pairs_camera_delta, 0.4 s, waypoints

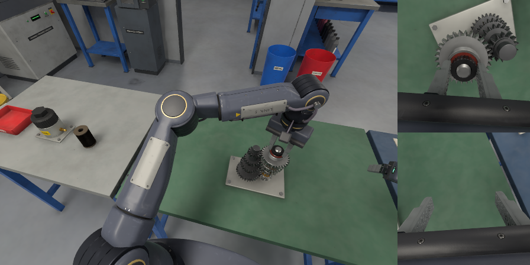R 540 122 537, 31 12 94, 87 37 -33, 90. L 257 54 625, 0 66 75, -77 -47 42, 36. Base. Camera 702, 0 -66 -75

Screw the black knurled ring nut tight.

R: position x=+0 y=+0 z=+0 | L: position x=+0 y=+0 z=+0 rotation rx=+0.0 ry=+0.6 rz=+0.7 grip=+24 | base forward=+0 left=+0 turn_left=+0.0
